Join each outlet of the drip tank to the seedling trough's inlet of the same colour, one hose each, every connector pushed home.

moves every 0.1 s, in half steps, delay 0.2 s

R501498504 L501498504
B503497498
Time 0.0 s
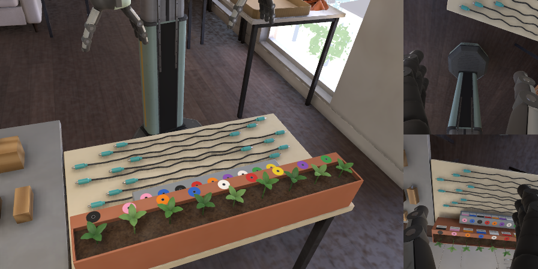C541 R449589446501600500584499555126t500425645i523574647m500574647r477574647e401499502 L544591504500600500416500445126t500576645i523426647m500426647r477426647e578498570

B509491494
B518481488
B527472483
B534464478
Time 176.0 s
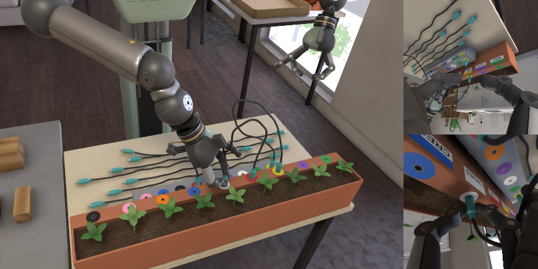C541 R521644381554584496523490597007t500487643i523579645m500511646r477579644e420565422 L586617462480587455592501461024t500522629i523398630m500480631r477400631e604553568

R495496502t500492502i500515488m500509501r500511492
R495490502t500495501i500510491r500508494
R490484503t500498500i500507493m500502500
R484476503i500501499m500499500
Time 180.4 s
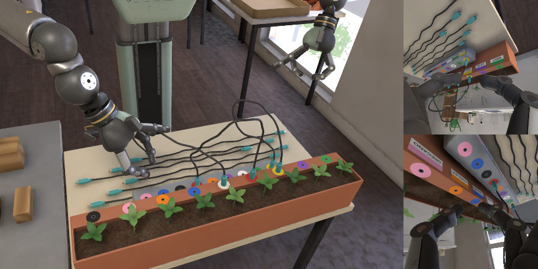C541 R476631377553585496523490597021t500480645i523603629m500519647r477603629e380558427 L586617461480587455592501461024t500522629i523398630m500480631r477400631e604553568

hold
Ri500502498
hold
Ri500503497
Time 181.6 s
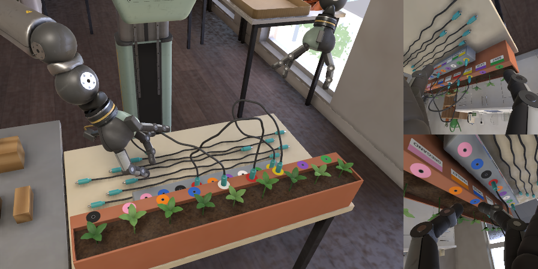C541 R476631377553585496523490597021t500480645i523601630m500519647r477603629e379558427 L586617461480587455592501461115t500565648i523398630m500432648r477400631e604553568

R499496502i500505493 L496498501t500499499m500501499r500498498e503488497
R503494503i500506492 L487500502500498500500t500495500m500505500e500486494
R509492505i500507491 L476504502502496501500t500492500m500508500
R518488509i500507490 L460508499504494499500t500490500m500510500r500497497
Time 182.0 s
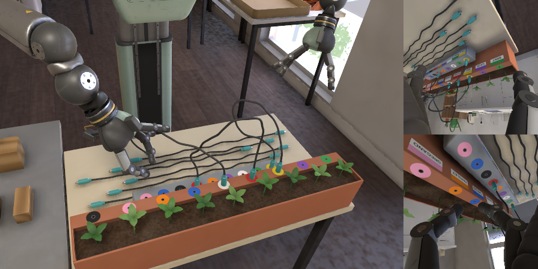C541 R476630377553584496523490597021t500480645i523602630m500519647r477603629e380557427 L585616461480587455592501461126t500574645i523398630m500427647r477400632e604552568

R528478510i500507490 L442510496506492500500t500490499m500511499
R534478512i500507490 L429512496508490501500t500492499m500510499
R536476513i500506490 L419514495508488501500t500493499m500510499
R538472511i500506491 L415514495508488501500t500494500m500510500
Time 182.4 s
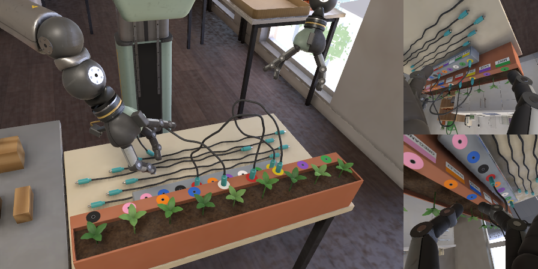C541 R480628379553585496523490597021t500480645i523605627m500519647r477603629e382556426 L578619461481588457594502465109t500564646i523398630m500438647r477401632e605550565

R538472511i500505491 L415514495509488503500t500494500m500511500e499472430
R536476513i500504492 L417516496509488503500t500493500m500512501e494468421
R536476513i500504493 L415516495510488501500t500492500m500512500
R534476512i500503493 L414516497510488501500t500491500m500512500
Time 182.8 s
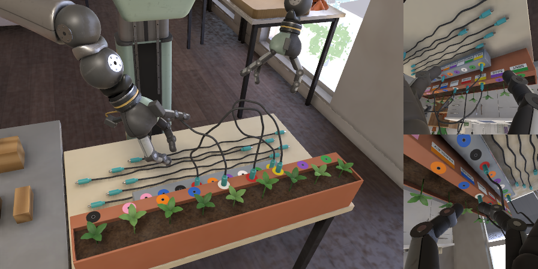C541 R489623381553584496523490597021t500480645i523608623m500519647r477603629e388554424 L560622459484591461596506474090t500557645i523398630m500450646r477401632e605546552

R532476511i500503494r500499500 L417514496508488503500t500491500m500512500
R525482509i500503494 L417514496508488503500t500491500m500512500
R513488507i500503494 L417514496509488503500t500491500m500512500e459478399
R505494504i500502494 L417516494509488503500t500491500m500511500e454480401
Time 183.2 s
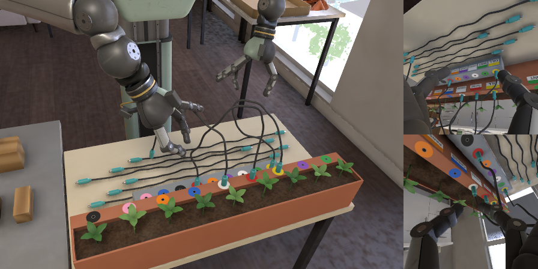C541 R497618384553584496523490597021t500480645i523609623m500519647r477603629e393552423 L542626458486593466598509484067t500549645i523398630m500464647r477401632e602540532

Ri500502495r500500501 L420516493508490501500t500491500m500505500
Ri500502495r500499501 L427518491506492500500t500490500m500504500
Ri500502495r500499501 L432518489504494501500t500489500
Ri500502495 L437520486t500488500
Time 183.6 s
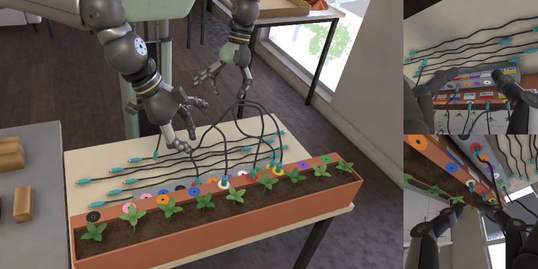C541 R499617384553585496523490597021t500480645i523608623m500519647r477603628e395551423 L523630455488595472599511494045t500538645i523398630m500476647r477401632e590536506

Ri500503494 L441522488t500497499m500506499
Ri500503494 L444520485t500488496i500502501m500519493r500499499e452512445
Ri500503494 L442522484t500497500i500499499m500499500r500496497e451512447
Ri500503494r500501500 L444522485t500496500m500495501e453510454
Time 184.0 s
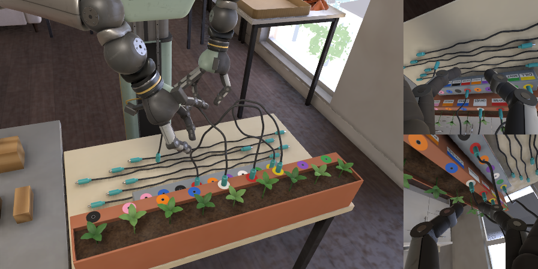C541 R499617384553584496523490597021t500480645i523608624m500519647r477602629e395551423 L511635452488596473599511496033t500529645i523398630m500478647r477401632e583538495

Ri500503494 L446522485i500497497
Ri500503494 L446520485i500496497
Ri500503494 L444520485
Ri500503494r500499501 L444522485
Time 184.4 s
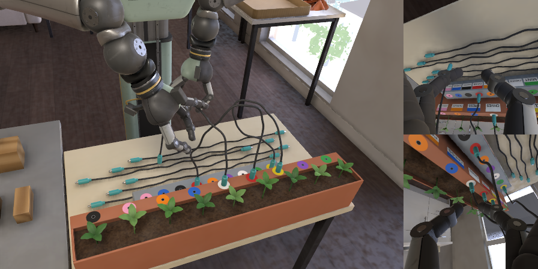C541 R498617384553584496523490597021t500480645i523608624m500519647r477603628e395552423 L497640448488596473599511496027t500525644i523400631m500479646r477398630e569541482

Ri500503494 L446522485i500499499
Ri500503494 L452518487
Ri500503494 L459514490
Ri500503493r500498501 L470512494
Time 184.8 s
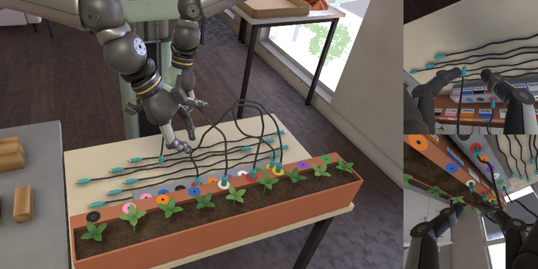C541 R498617384553584496523490597021t500480645i523608624m500519647r477603628e395552423 L486645444488596473599511496028t500524644i523397629m500478646r477397629e560545475

Ri500503493 L482506498
Ri500503493r500499501 L492502499
Ri500503493 L497500501
Ri500503493
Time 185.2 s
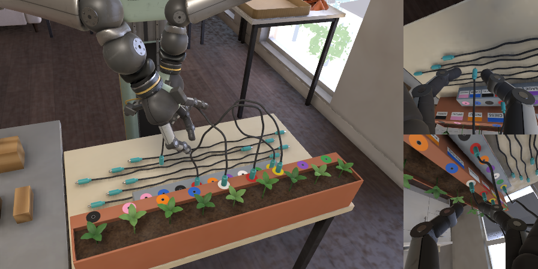C541 R498617384553584496523490597021t500480645i523608624m500519647r477601630e395552423 L479648442488596473599511496028t500524644i523397629m500478646r477397629e553547472

Ri500503493
Ri500503493
Ri500503494
R502498505i500503494 L503498503
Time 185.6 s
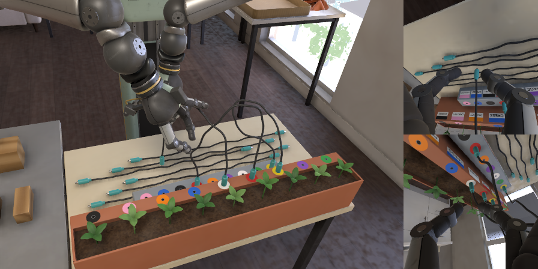C541 R498617384553584496523490597021t500480645i523608624m500519647r477602629e395552423 L479648441488596473599511496028t500524644i523397629m500478646r477397629e553548472

Ri500503494
Ri500503494 L503498503
Ri500503494
Ri500503494
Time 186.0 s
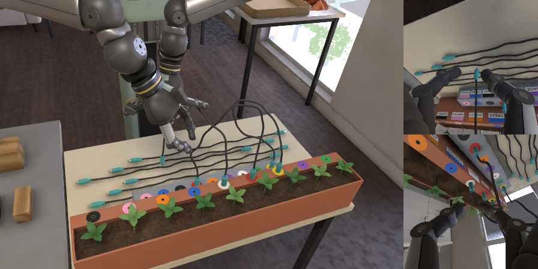C541 R499617384553584496523490597021t500480645i523608624m500519647r477602629e395552423 L479648442488596473599511496028t500524644i523397629m500478646r477397629e553548472

Ri500503494r500499500
Ri500503494 L501500498498500499500
Ri500503494r500500499 L503502492496500499500e496498499
Ri500503494 L504508482491500497500e492498497
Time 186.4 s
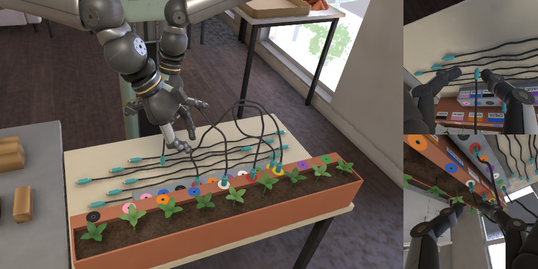C541 R499617384553584496523490597021t500480645i523608624m500519647r477601630e395552423 L479648441488595473599511496028t500524644i523397629m500478646r477397629e553548472

R501498503i500503494 L505514468485500495500
Ri500503494r500500501 L504518459481500493500
Ri500503494r500501500 L506520453479500493500
Ri500503494 L505524455481500493500
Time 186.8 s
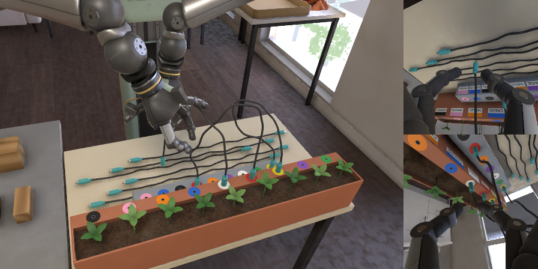C541 R499617384553584496523490597021t500480645i523608624m500519647r477603628e395552423 L480651434492593464600507495028t500524644i523397629m500478646r477397629e550549470

Ri500503494r500499501 L505526462484500497500
Ri500503494 L502526469490500499500
Ri500503494 L501528479494500498500
Ri500503494 L500522487
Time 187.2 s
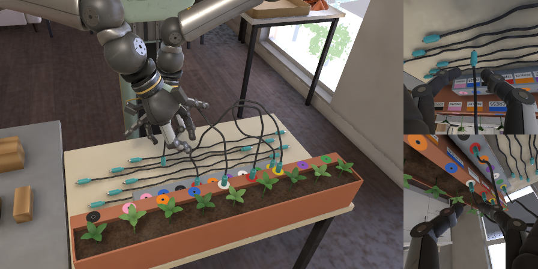C541 R499617384553584496523490597021t500480645i523608624m500519647r477603629e395552423 L481656426495589454600503495028t500524644i523397629m500478646r477397629e548552469

Ri500503494 L500514494
Ri500503494 L501508496
Ri500503494r500500499 L500502500
Ri500503494r500500499
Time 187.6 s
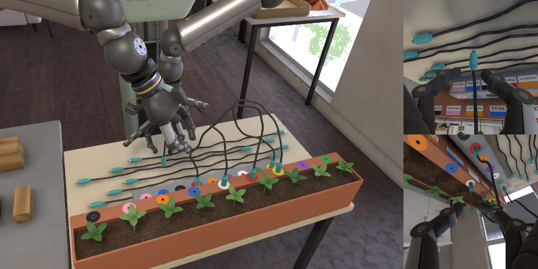C541 R499617384553584496523490597021t500480645i523608624m500519647r477602629e395552423 L481661422496588453600502494028t500524644i523397629m500478646r477397629e546556469

Ri500503494r500500498
Ri500503494r500502497
Ri500503494r500502496
Ri500503494r500503495
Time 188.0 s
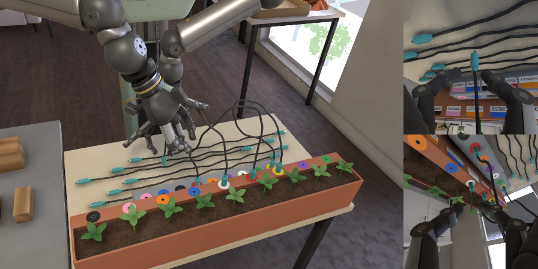C541 R499617384553584496523490597021t500480645i523608624m500519647r477599632e395552423 L481661422496588453600502494028t500524644i523397629m500478646r477397629e546557469

Ri500503494r500503495
Ri500503494r500505493
Ri500503494r500506492
Ri500503494r500508490
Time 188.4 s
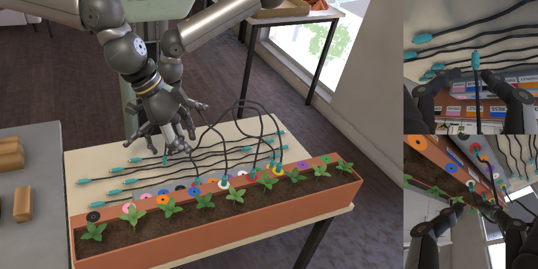C541 R499617384553584496523490597021t500480645i523608624m500519647r477599632e395552423 L481661422496588453600502494028t500524644i523397629m500478646r477397629e546557469

Ri500503494r500509489
Ri500503494r500509488
Ri500503494r500507491
Ri500503494r500499500 L502504501e498500499
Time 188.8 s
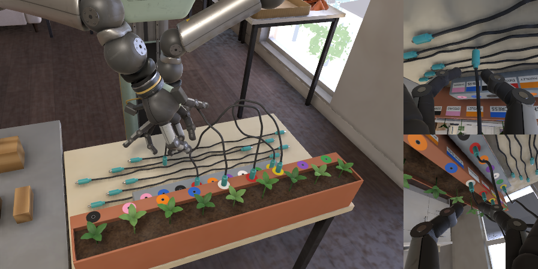C541 R499617384553584496523490597021t500480645i523608624m500519647r477605627e395552423 L481661422496588453600502494028t500524644i523397629m500478646r477397629e546557469

Ri500503494r500497503 L504510501e500506500
Ri500503494r500497503 L504516499e501510498
Ri500503494 L506520500
Ri500503494r500502498 L506516500
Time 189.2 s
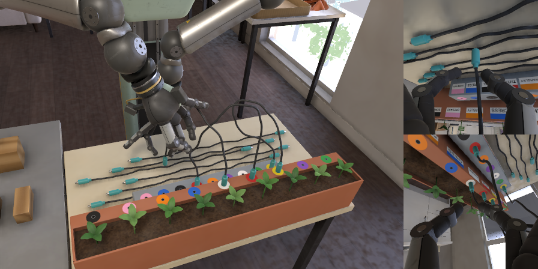C541 R499617384553584496523490597021t500480645i523608624m500519647r477602630e395551423 L482663422496588453600502494028t500524644i523397629m500478646r477397629e546557468

Ri500503494r500502498 L506514500
Ri500503494 L502508501
Ri500503493 L501502503
Ri500503493
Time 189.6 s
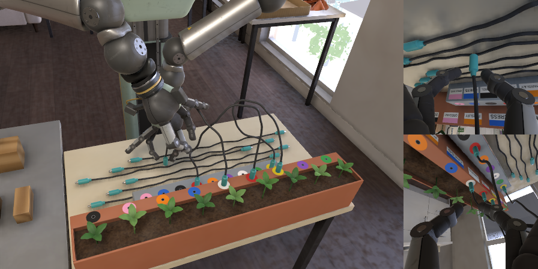C541 R499617384553584496523490597021t500480645i523608624m500519647r477602630e395551423 L483666421496588453600502494028t500524644i523397629m500478646r477397629e546560469

Ri500503494
Ri500503494
Ri500503494 L503502503
Ri500503494 L504504506
Ri500503494 L506506508
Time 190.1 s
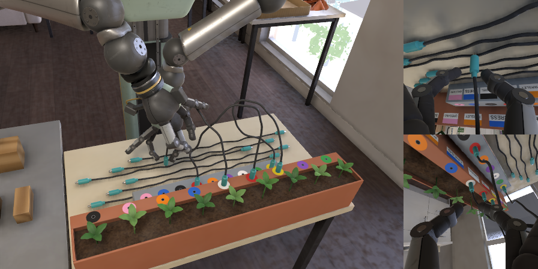C541 R499617384553584496523490597021t500480645i523608624m500519647r477602630e395551423 L483667421496588453600502494028t500524644i523397629m500478646r477397629e546560469

Ri500503494 L506506508501500503500
Ri500503494
Ri500503494
Ri500503494
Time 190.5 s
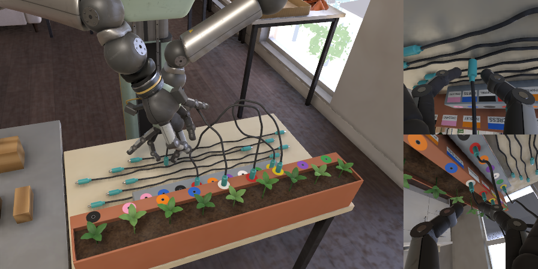C541 R499617384553584496523490597021t500480645i523608624m500519647r477602630e395551423 L484668422495588453600502494028t500524644i523397629m500478646r477397629e547561469

Ri500503494
Ri500503494 Lm500501500
Ri500503494 Lt500496500m500504500
Ri500503494
Ri500503494 Lm500504500
Ri500503494 Lt500496500m500504500
Ri500503494 Lt500496500m500504500
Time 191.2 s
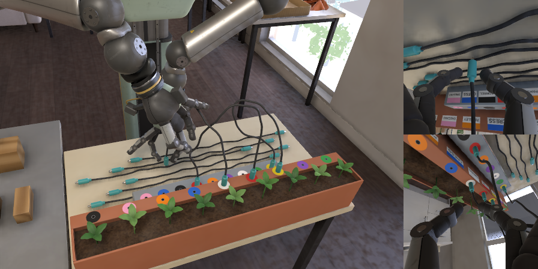C541 R499617384553584496523490597021t500480645i523608624m500519647r477602630e395551423 L484668422495588454600503494023t500522644i523397629m500481646r477397629e547561469

Ri500503494 Lm500504500
Ri500503494 Lt500496500m500504500
Ri500503494 Lt500496500m500504500
Ri500503494 Lm500504500
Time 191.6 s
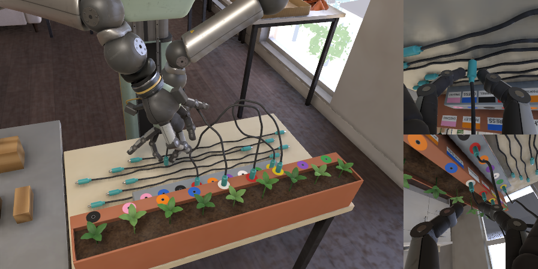C541 R499617384553584496523490597021t500480645i523608624m500519647r477602630e395551423 L484668422495588454600503494014t500518644i523397629m500486646r477397629e547561469

Ri500503494 Lt500499500m500503499
Ri500503494 Lt500494498i500504503m500512495r500503503
Ri500503494 Lt500488495i500506505m500520490r500506505
Ri500503494 Lt500485493i500506505m500522488r500506505
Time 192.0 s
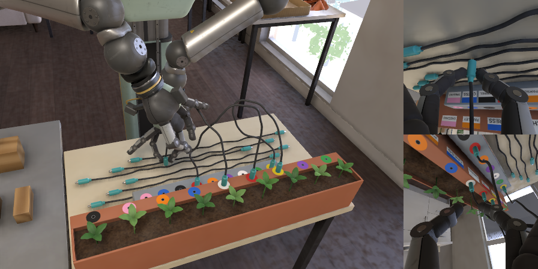C541 R499617384553584496523490597021t500480645i523608624m500519647r477602630e395551423 L484668422495588454600503494011t500516645i523397629m500487647r477397629e547561469

Ri500503494 Lt500484493i500506505m500522489r500506505
Ri500503494 Li500506505r500506505
Ri500503494 Lt500485494i500507505r500506505
Ri500503494 Li500507504r500507505
